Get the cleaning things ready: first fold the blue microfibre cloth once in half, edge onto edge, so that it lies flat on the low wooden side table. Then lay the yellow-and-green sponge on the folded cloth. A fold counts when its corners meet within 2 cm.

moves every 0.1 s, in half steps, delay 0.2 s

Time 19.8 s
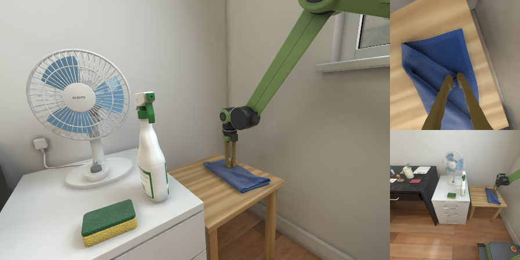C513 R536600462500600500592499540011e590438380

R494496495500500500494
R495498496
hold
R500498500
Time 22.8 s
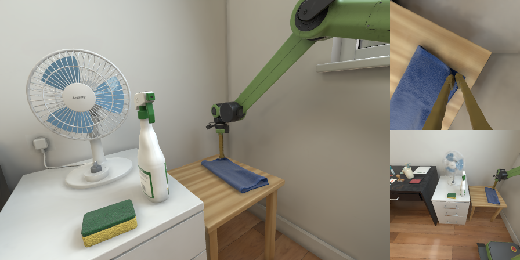C513 R529596487500600500531500595003e590452388

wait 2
R511504506
R517512511500500500517
R514508511
R507500508500498500536
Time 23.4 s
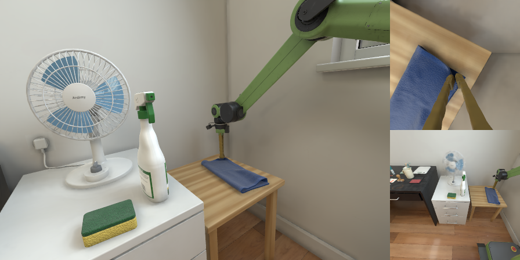C513 R531597488500600500531500595003e591453388

R506494509
R503488512
R503468512
R504452508
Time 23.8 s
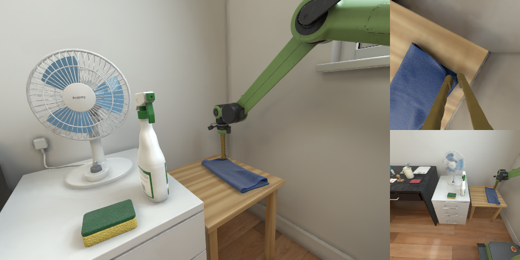C513 R532598490500600500531500595020e592454389

R504446501502496501500
R504446495502490501500
R506452482500480500500
R510460470500472500509
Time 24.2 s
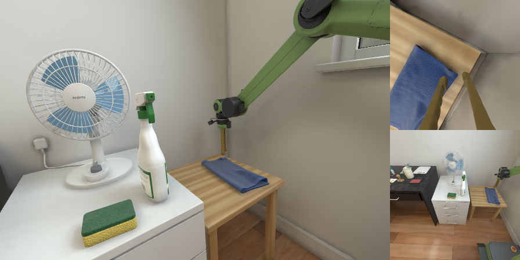C513 R533588491500600500528500596039e594447387

R515468461500466500500
R517476458500466500519
R518484453500466500500
R516486452500466500524
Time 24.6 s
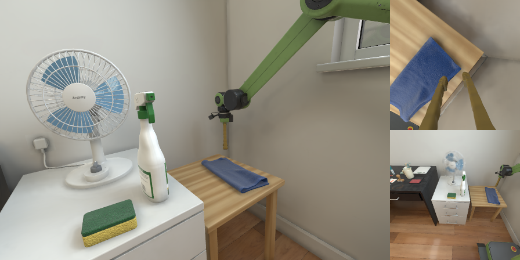C513 R535580485500600500507500600041e596436382

R517488451500466500500
R518490453498468499517
R518488453498466499500
R516488452498466499513
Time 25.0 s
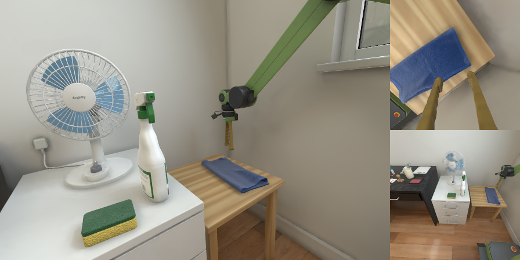C513 R539578474500600501481499598069e597427377

R515490456500470500500
R514492465500478500500
R509494482498488499500
hold
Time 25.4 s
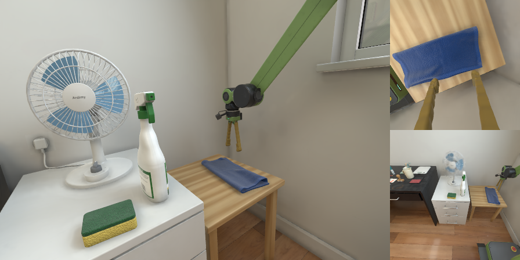C513 R542576465500600501459499591085e599421373

R501498498
R501496498499500502500
hold
R500498500500500500500
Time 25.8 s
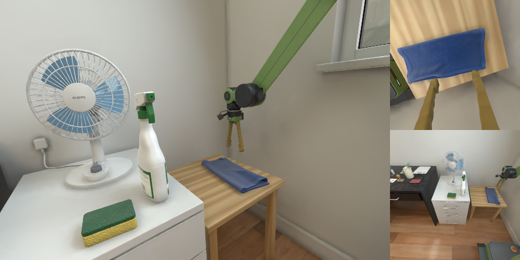C513 R543576463500600500456500590085e599421373

R498496496
R491478483
R481458468
R471438453501500498500
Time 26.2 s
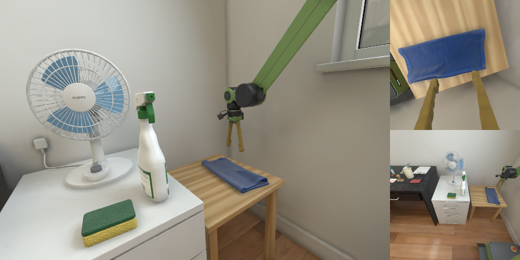C513 R542575463500600500456500590085e599419372

R464430445
R460420440502500497500
R462420438504500495500
R462420438502498494500
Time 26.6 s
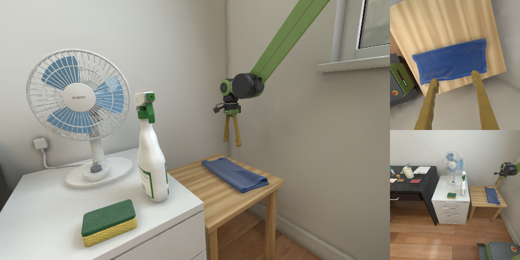C513 R535562453501600501456500590085e598409360

R462420438502498494500
R460418437504500495500
R460418437504500495500
R460418437502500494500
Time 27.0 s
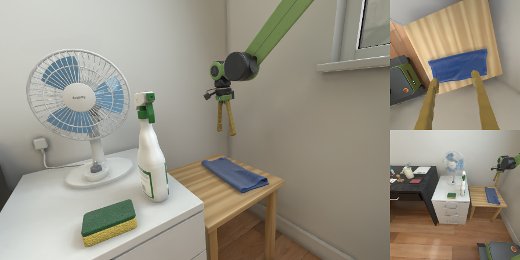C513 R526545439506600503455500589085e599399347

R460420437502500494500
R462420438504500495500
R462418438504498495500
R462420438502498494500
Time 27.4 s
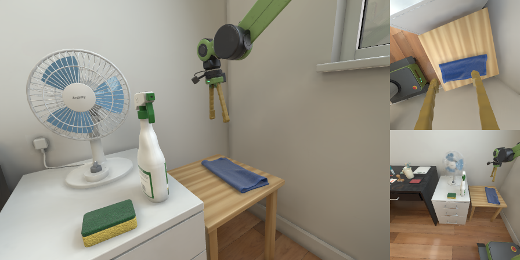C513 R517527426510599506455500589085e601392335

R460420437502500494500
R460420437504500495500
R460422437504500495500
R457426435502500494500
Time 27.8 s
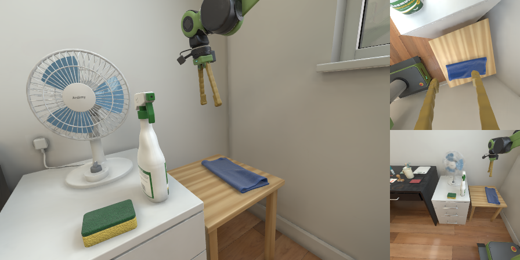C513 R508510412515599508454500589085e602387325

R455428431502500494500
R452434428501500496500
R448442426501500496500
R445450423504498495500
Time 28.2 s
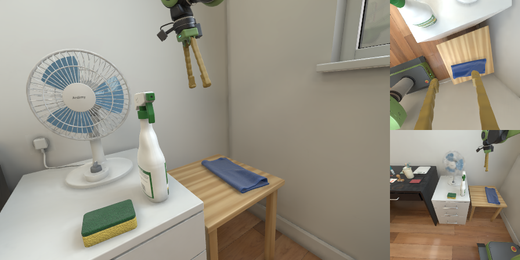C513 R498494398519598510454500589085e601385317

R443456419504498495500
R439464418502500494500
R436472419502500494500
R436480416502500494500
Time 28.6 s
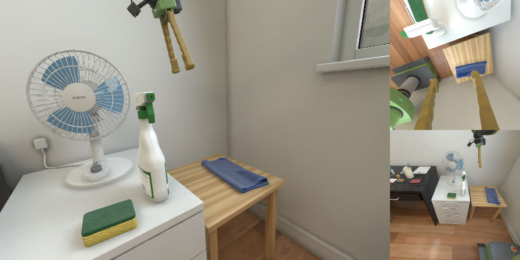C513 R486483381523596513454499589085e596387312

R436486416504500495500
R434498415504500495500
R434504415502500494500
R434518418501500496500
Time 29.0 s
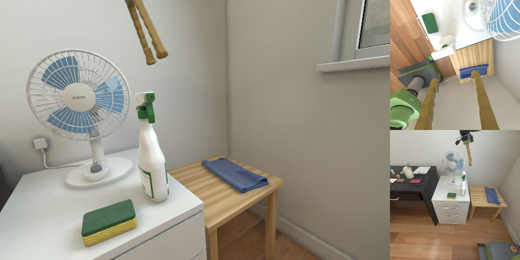C513 R471480363528595516453499589085e585392307

R439532418501500496500
R447546424502500494500
R449562431504500495500
R459578441504498495500
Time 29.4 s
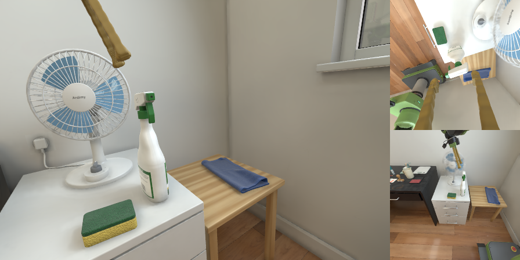C513 R457485346532593517453500588085e572401303

R470588450501498496500
R479594461501500496500
R485598471
R489600474501500498500
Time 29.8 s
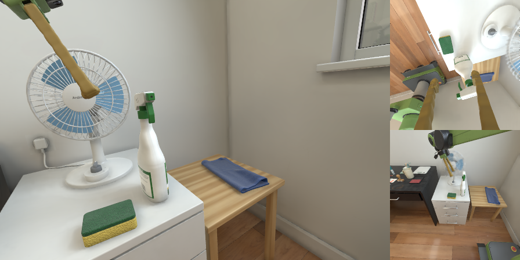C513 R448503334536591520452500588085e561411299

R493600477
R494600478
R498598483
R503584490
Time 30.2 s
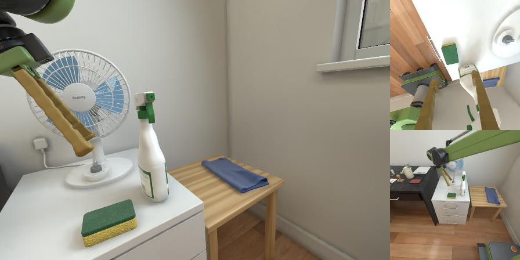C513 R446526329537590521452499588085e553419298

R507568498
R510546500
R509530502
R506512502
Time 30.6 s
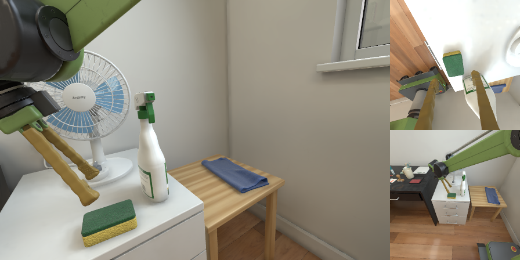C513 R447544327537591521452499588085e549425298

hold
hold
R503518500
R504538501500502500500
